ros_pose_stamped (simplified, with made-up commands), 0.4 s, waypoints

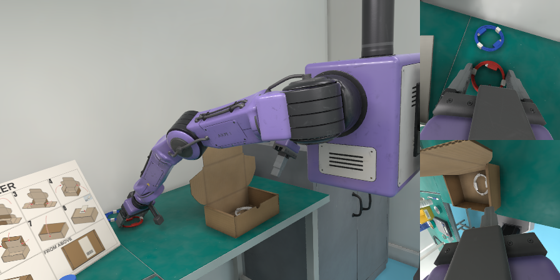R 427 -152 130, 16 51 -84, 5 -86 -51, 0. L 774 239 21, 72 -1 -70, -1 -100 0, 78. Base. Camera -207 752 504, 71 -67 -21, -70 -71 -9
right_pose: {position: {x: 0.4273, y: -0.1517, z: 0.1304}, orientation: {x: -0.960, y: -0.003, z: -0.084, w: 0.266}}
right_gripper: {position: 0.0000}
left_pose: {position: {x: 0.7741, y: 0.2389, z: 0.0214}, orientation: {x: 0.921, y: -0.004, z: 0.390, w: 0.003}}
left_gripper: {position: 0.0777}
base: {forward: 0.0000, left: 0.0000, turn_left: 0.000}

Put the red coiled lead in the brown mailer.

right_pose: {position: {x: 0.4273, y: -0.1518, z: 0.1305}, orientation: {x: -0.960, y: -0.003, z: -0.084, w: 0.266}}
left_pose: {position: {x: 0.7433, y: 0.2361, z: 0.0884}, orientation: {x: 0.921, y: -0.004, z: 0.390, w: 0.002}}
left_gripper: {position: 0.0597}
